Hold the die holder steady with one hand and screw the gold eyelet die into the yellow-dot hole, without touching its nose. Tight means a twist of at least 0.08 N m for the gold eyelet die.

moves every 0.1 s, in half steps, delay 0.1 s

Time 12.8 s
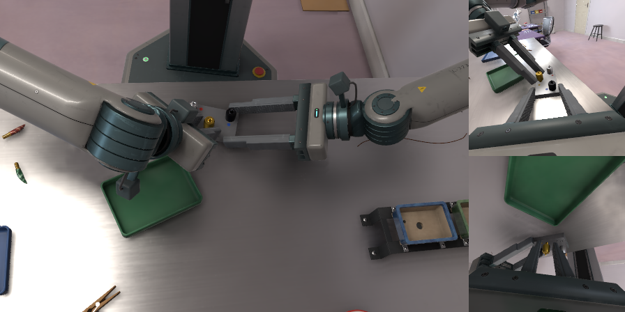C563 R511662342539577550421500562030e411604351 L521665346411544513515500599060e651601370

R500498502494498504500
R500496502488494507500
R500496502479488513500
R500494504475486519500
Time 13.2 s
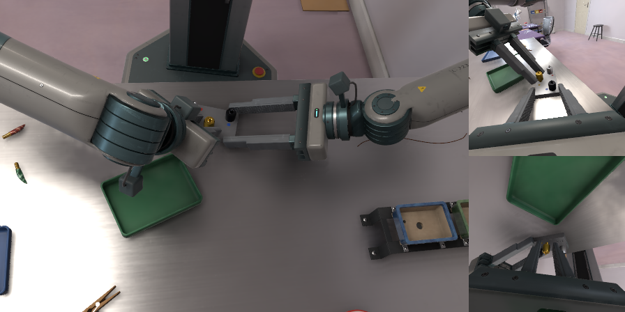C563 R511662342537579549421500561030e412603351 L521665346411544513515500599060e651600370

R500496504471484521500
R500494504469484521500e535440488
R500494504467482518500
R500496504467482518500
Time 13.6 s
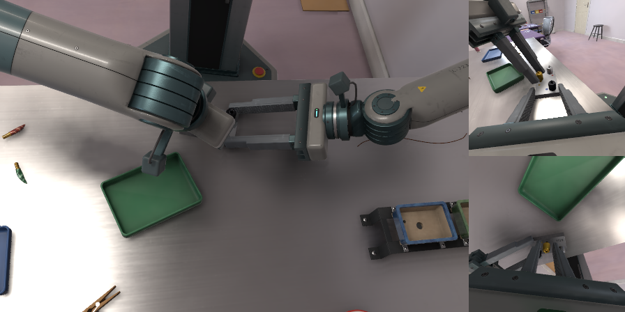C563 R512661342522591536415500552030e417594349 L521665346411544513515500599060e651600370

R500496504465482518500
R500498504465482516500
R500496504465484516500
R500498504467484514500
